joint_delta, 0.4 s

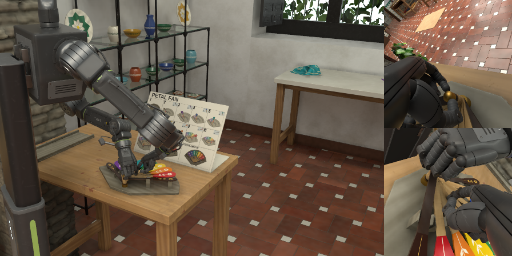R joints 37 42 -77 88 93 -61 -93, 343 -136 885, -1 1 -100, -56 83 1, 0, tips 27 66 79, 24 92 102, 4 34 54, -8 31 49, -19 32 45. L joints 22 14 -78 95 -136 54 147, 249 -110 889, 0 0 -100, 19 98 0, 8, tips 16 -24 91, 16 -52 92, 5 -38 62, -9 -35 55, -18 -33 49. Torso joints 930. Base. Camera -357 -1390 1639, 55 76 -36, 81 -58 2

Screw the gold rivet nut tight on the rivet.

R500499498500493503503500t501499500i499496501m500500500r500500501l500500500 L500500500499501500500492t498491498i501510497m500500500r500500500l500500500 B500500500
